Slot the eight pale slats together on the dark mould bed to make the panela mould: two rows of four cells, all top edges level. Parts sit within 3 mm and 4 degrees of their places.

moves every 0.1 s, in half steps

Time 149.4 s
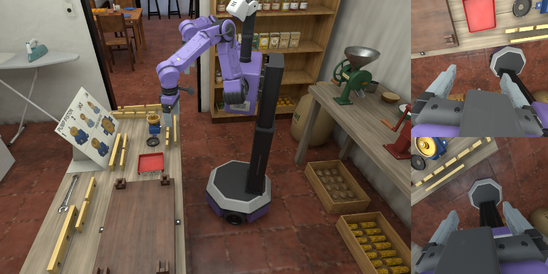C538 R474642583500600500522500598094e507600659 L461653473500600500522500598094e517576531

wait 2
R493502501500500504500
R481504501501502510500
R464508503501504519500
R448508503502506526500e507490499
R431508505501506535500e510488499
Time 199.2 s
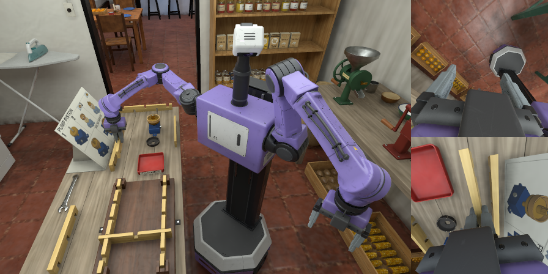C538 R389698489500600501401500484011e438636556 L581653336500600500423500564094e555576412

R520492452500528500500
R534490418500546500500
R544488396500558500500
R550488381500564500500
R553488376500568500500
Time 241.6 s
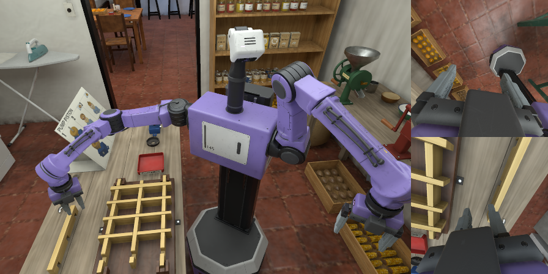C538 R374697386501600500413501450036e397651466 L598653334500600500413500548094e558576404

R415538501499564502500e504510472
R436550501501556503500e506520473
R461556501501544503500e504518484
R482544499499528502500e502514492
R496528500
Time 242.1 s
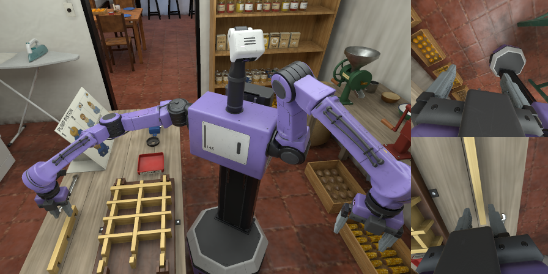C538 R361706387500600501401500487036e398653462 L598653334500600500413500548094e558576404

hold
hold
R500500500
hold
R500508500
R502524497
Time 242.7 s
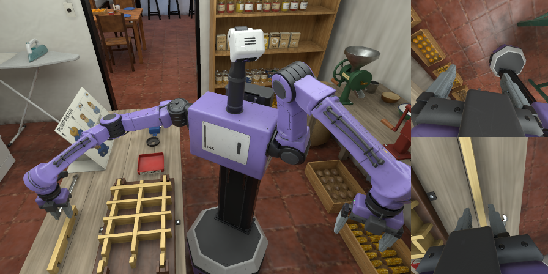C538 R361707387500600500401500488036e398654462 L598653334500600500413500548094e558576404

R502542497
R501554498
R501556498500498500500
R500550500
R500536500
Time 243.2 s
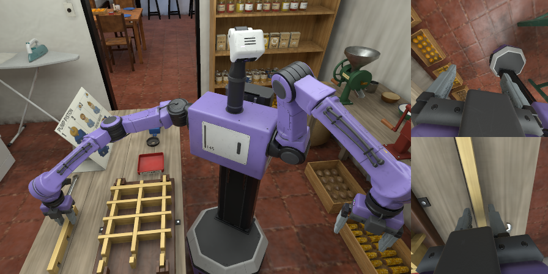C538 R361718386500600500401500488036e399657461 L598653334500600500413500548094e558576404

R500518500500500500500
hold
hold
R501500503500500500464
hold
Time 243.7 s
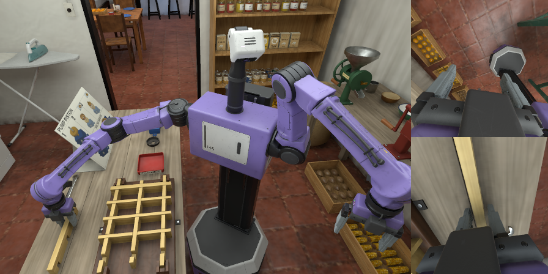C538 R361720386500600500401500488019e399658460 L598653334500600500413500548094e558576404

hold
R500500500
R500488500
R500468500e499496502
R500436500e496486503
R501408498
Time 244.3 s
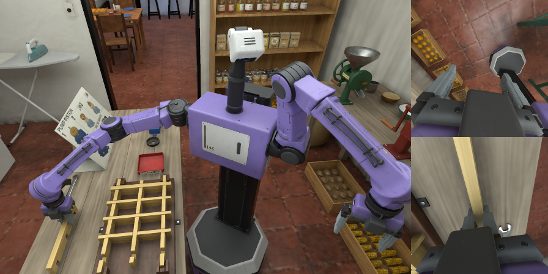C538 R361716386500600501401500488017e399657461 L598653334500600500413500548094e558576404

R500394500
R500400500
R500426500
R501458498
hold
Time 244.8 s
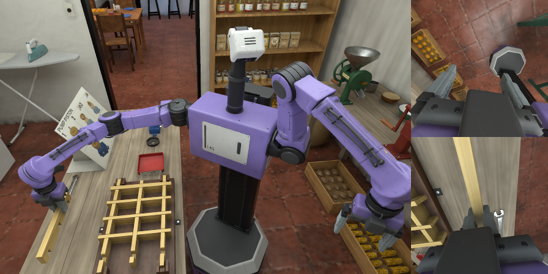C538 R361698386500600500401500488017e398650461 L598653334500600500413500548094e558576404

hold
hold
R520498488500486500500
R540496477500470500500e502506492
R565494461500452500500e504510484
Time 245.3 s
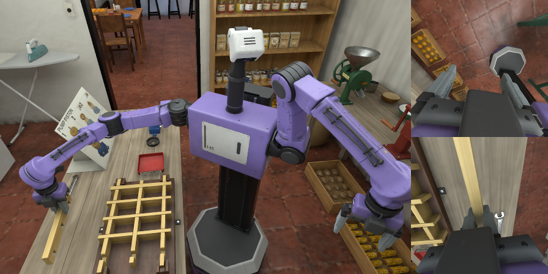C538 R365697384500600501403500478017e398650460 L598653334500600500413500548094e558576404

R577494452500444500500e506512476
R585492447498438499500
R588494446498436499500
R588496446498434499500
R588498444500434500500e514510462
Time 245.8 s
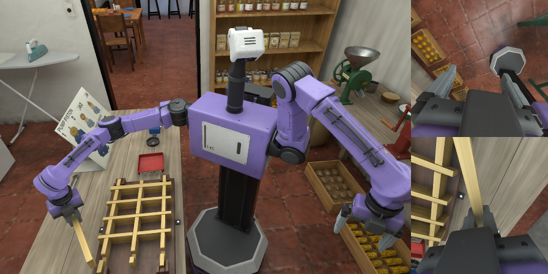C538 R382696372500600500423500436017e399652455 L598653334500600500413500548094e558575404

R588498446500434500500e516512454
R588500444500434500500e519512453
R588500446498434499500e521514450
R588500446498436499500
R588502446498436499500
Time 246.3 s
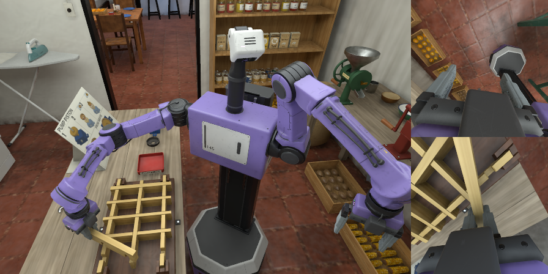C538 R401697361500600500462500407017e403654444 L598653334500600500413500548094e558575404

R588502446500436500500
R588504446500436500500e536516444
R584504448498438499500
R572506458498450499500
R555504467498466499500
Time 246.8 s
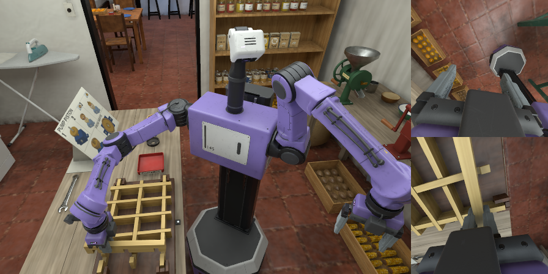C538 R418698350500600500505500400017e410657433 L598654334500600500413500548094e558576404

R531502481500482500500
R515500490
hold
hold
hold
R501520503
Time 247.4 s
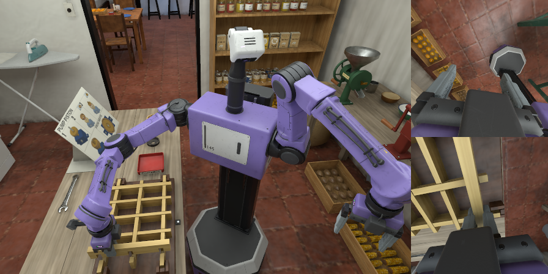C538 R421698348499600500511500401017e413657430 L598653334500600500413500548094e558576404

R500540504
R500550504e502532508
R499544502
R500538500
R500534500
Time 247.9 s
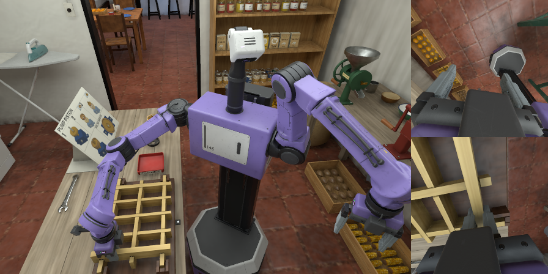C538 R421707348500600500511500401017e413662431 L598653334500600500413500548094e558576404

R500534500
R500534500
R500526500
hold
hold
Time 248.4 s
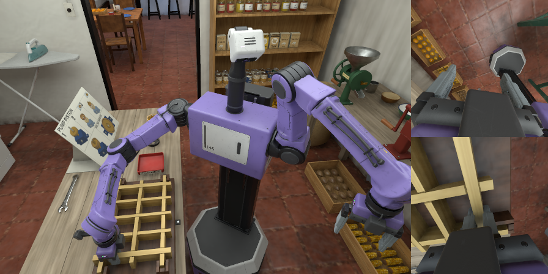C538 R421713348500600500511500401017e414664431 L598653334500600500413500548094e558576404

hold
R502502501500498500519
hold
hold
hold
R499488502
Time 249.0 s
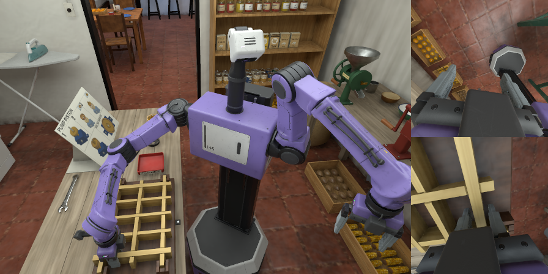C538 R421713348500600500512500401036e413664431 L598653334500600500413500548094e558576404

R500468500
R500442500e496476495
R500422500e495468497
R507406508500500500540e491462500
R516394516500500500540
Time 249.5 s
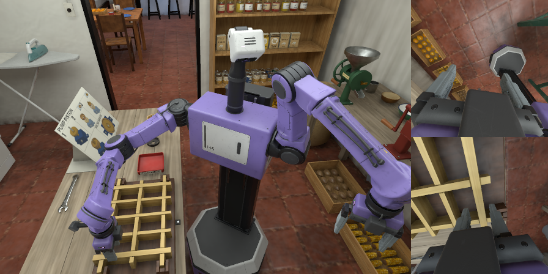C538 R422699349500600500512500401057e412659431 L598653334500600500413500548094e558576404

R531392531500500500540
R544398545500500500522
R555412558e475448528
R559428563e478454527
R555446558e482464524
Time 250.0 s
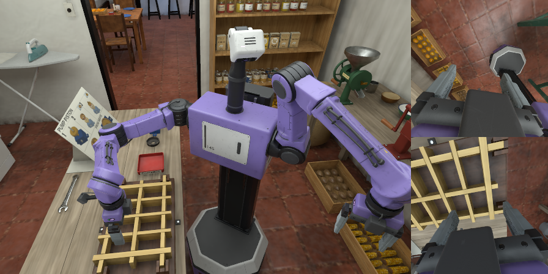C538 R430681357499600499511499401094e407648436 L598653334500600500413500548094e558576404

R546462549e488472518
R532476534
hold
R507498508
hold
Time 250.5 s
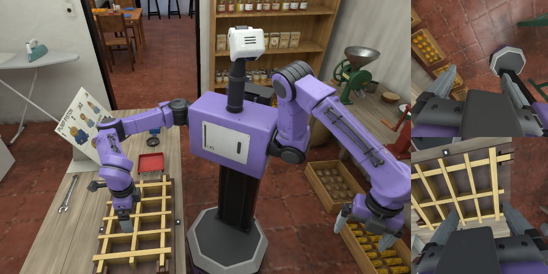C538 R437675364499600499512499401094e406644439 L598653334500600500413500548094e558575404

hold
R500500500
hold
hold
hold
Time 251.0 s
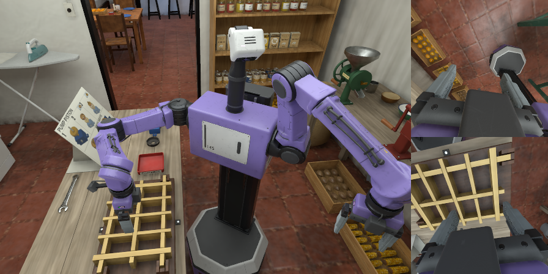C538 R437675364500600499512500401094e406644439 L598653334500600500413500548094e558575404

hold
hold
hold
hold
hold
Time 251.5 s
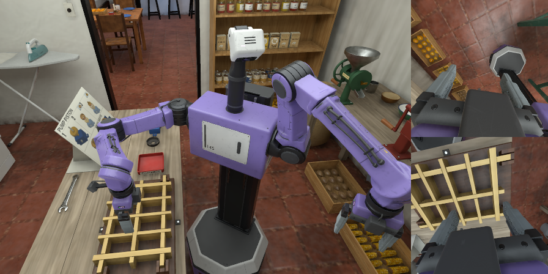C538 R437675364500600499512500401094e406644439 L598653334500600500413500548094e558575404

done
